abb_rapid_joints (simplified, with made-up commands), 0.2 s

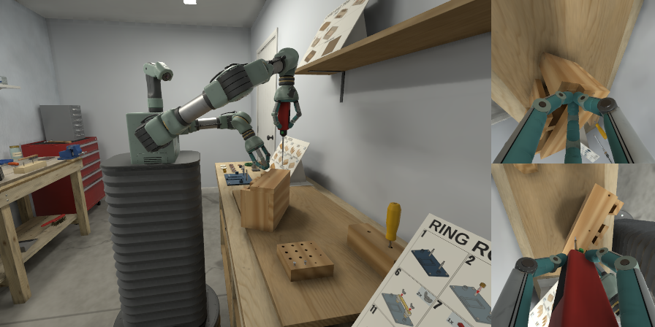R joints 122 30 -97 68 -122 140 23, 548 -233 398, 0 -2 -100, -80 60 -1, 34, tips 0 -18 144, 26 15 144, -26 10 145. L joints 94 10 -87 107 -141 91 95, 505 -103 202, 42 -32 -85, 87 42 26, 0, tips 0 8 147, 6 -4 147, -6 -4 147. Torso joints 405. Base. Camera 221 -1138 462, 18 96 -22, 98 -18 -1
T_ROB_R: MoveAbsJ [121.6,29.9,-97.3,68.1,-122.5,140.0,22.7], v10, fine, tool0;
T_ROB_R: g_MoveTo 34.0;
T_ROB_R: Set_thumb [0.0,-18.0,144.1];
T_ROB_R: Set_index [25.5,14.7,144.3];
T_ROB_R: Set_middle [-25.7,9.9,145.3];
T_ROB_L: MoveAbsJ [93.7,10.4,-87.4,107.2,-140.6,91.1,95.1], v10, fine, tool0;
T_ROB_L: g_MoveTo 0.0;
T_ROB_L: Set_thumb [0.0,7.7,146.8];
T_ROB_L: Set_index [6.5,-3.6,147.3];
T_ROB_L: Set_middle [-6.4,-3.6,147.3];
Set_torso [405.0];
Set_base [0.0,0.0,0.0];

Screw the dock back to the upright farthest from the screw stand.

T_ROB_R: MoveAbsJ [118.0,21.7,-90.4,65.1,-127.3,143.3,43.0], v300, fine, tool0;
T_ROB_R: g_MoveTo 19.2;
T_ROB_R: Set_thumb [-3.0,15.0,120.1];
T_ROB_R: Set_index [-9.4,-3.4,123.3];
T_ROB_R: Set_middle [24.3,-12.1,91.3];
T_ROB_L: MoveAbsJ [93.7,10.4,-87.4,107.1,-140.5,91.1,95.1], v10, fine, tool0;
T_ROB_L: Set_thumb [0.0,3.9,145.1];
T_ROB_L: Set_index [2.5,-0.6,144.3];
T_ROB_L: Set_middle [-0.8,-0.7,144.4];
Set_base [0.0,0.2,0.0];
